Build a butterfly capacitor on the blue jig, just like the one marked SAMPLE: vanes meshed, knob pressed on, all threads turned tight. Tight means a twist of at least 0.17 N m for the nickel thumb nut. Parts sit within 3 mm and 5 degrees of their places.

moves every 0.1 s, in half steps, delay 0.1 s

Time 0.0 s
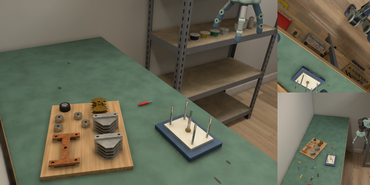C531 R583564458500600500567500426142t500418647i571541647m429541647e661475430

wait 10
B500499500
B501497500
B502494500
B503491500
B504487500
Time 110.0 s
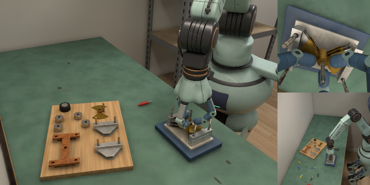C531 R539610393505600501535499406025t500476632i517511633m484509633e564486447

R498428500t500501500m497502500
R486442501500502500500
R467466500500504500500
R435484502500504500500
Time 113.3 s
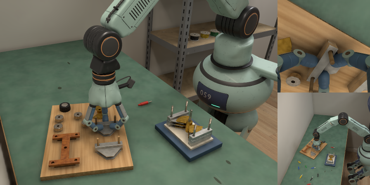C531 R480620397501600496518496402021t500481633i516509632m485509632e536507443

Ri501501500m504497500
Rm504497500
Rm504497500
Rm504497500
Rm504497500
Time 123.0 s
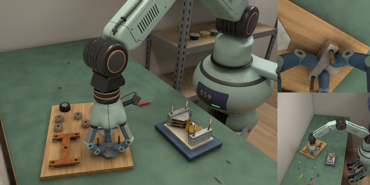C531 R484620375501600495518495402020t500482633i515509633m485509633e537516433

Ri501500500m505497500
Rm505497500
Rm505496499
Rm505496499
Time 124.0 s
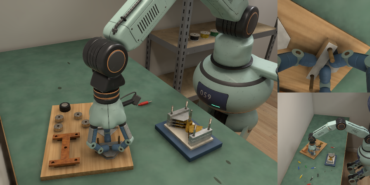C531 R484620374501600495518495402015t500480633i515508632m494506633e537516433

R500474502t500505498i496497498m505494496
R502448500500502500500
R504424501500508500500i498498499
R515416503500526500500
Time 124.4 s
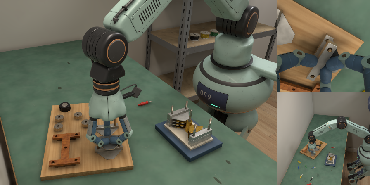C531 R484612375501600495517495402011t500481633i510507630m495507633e538513434

R531422504500556500500
R550440509500582500500
R572468513502602500500
R586490516502610498500
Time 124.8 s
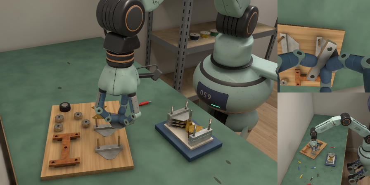C531 R492597376497600495469495405010t500481633i510507630m496506633e546502439

R595498517500612498500
R599500518500614498500
R597500520500614498500
R597500518502614498500
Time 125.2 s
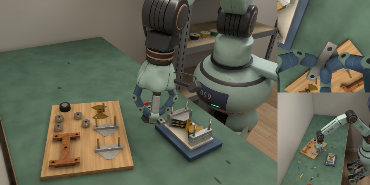C531 R514597379495600498408495461010t500481633i510507630m496506633e557491443

R597500518502614498500
R593500517500612498500
R585500517500612498500
R568504514500602498500
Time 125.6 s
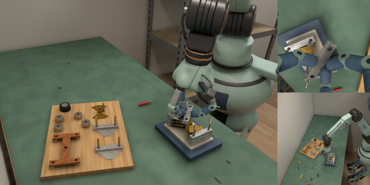C531 R535597383495600502411495544010t500481633i510507630m496506633e566485447

R549510509500584498500t500505497i500498499m502494496
R529516505502558498500
R513522502502528500500
R504522501500510500500
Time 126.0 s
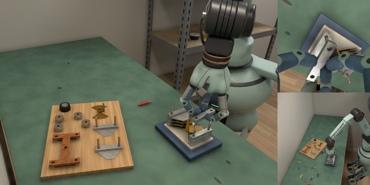C531 R544599385497600504447495584010t500481633i510507630m496506632e569484448

hold
hold
hold
R500500500500500502500
R502500502500502510500
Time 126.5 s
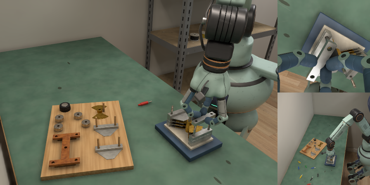C531 R544601385497600504448495586010t500481633i510507630m496506632e569484447

R503500504498502513500
R502500502m501493497
R500504500498500502500
R500508500
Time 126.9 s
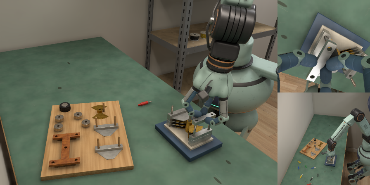C531 R545601385491600503450493586010t500481633i510507630m496506632e570484447

R500510500
R500510500
R500512500
R500512500
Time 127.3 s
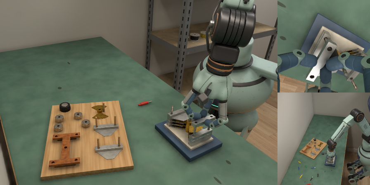C531 R544603385491600503450493586010t500481633i510507630m495506632e570484447

R500512500
R500510500
R500510500
R500512500
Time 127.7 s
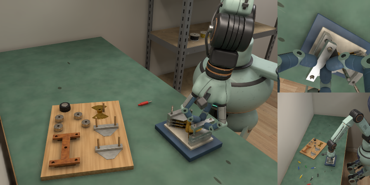C531 R544606385491600503450493586010t500481633i510507630m495506632e569485445

R500512500
R500510500
R500510500
R500512500
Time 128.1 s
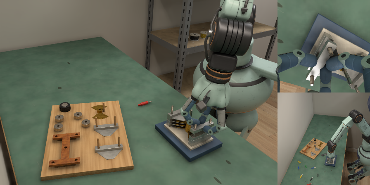C531 R544608385491600503450493586010t500481633i510507630m495506632e569486444

R500512500
R500512500
R500510500
R500506500
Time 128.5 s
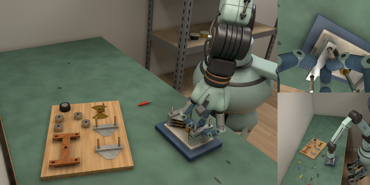C531 R544611385491600503450493586010t500481633i510507630m495506632e568487442

hold
Rt500506496i501498500m500493498
hold
Rt500505497m501496498
Rt500502499i500499500m500498499
R500500500t500499500i501500500m499500500
R500498500t500497500i503502500m497501500
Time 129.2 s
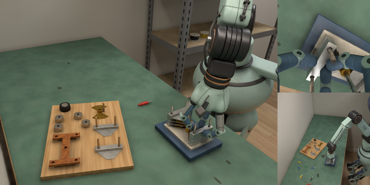C531 R544612385491600503450493586011t500480632i510507630m495506632e568487442

R500496500t500495500i505503500m496502500
R500482500t500492500i508504501m484507500
R500464500t500495500i507503502m485506500
R498444500t500501500i505502502m489504500
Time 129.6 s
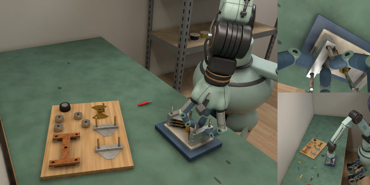C531 R544609385491600503450493586025t500474633i516510630m487510632e569487443

R496432503m496501500
R479448510500502500500
R457474518500504498500i501501501m500499500
R425490532501506496500
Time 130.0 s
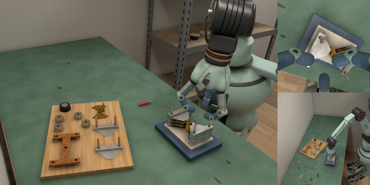C531 R541597387491600502450493587031t500476633i519511632m480513632e571482450

R398496544499506496500
R385500550499508496500
R380500553500512498500
R382502553498514498500
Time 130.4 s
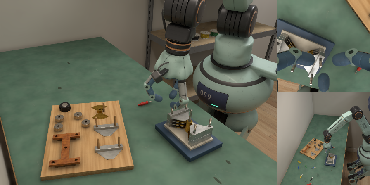C531 R519596397495600502455496589031t500476632i520512633m480512632e564483453

R380504553498514498500
R380514553500514498500
R378530553499512496500
R385548550499510496500
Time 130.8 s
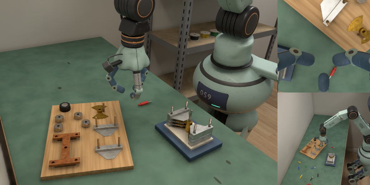C531 R493599409498600501465498594031t500476632i520512633m480512632e553487454

R397558546498508498500
R421552533
R453534519500502502500
R477518508500502502500
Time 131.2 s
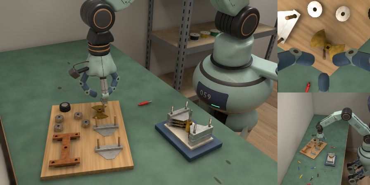C531 R473609418501600500470500595031t500476632i520512633m480512632e538498454

R494504503
hold
hold
hold
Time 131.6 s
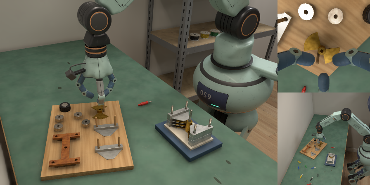C531 R472611419500600500470500596031t500476632i520512633m480512632e536500454

R502500500
R504500501
R504504501
R502508500
R500512500
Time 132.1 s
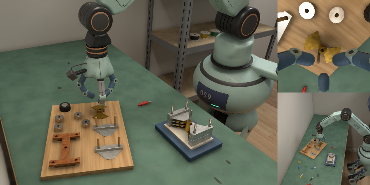C531 R472611419500600500470500595031t500476632i520512633m480512632e536499454

R500512500
R500512500
R500512500
R500512500
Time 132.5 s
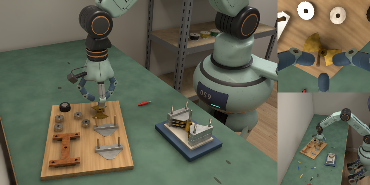C531 R472613419500600500470500595031t500476632i520512633m480512632e535500453

R500510500
R500510500
R500512500
R500512500
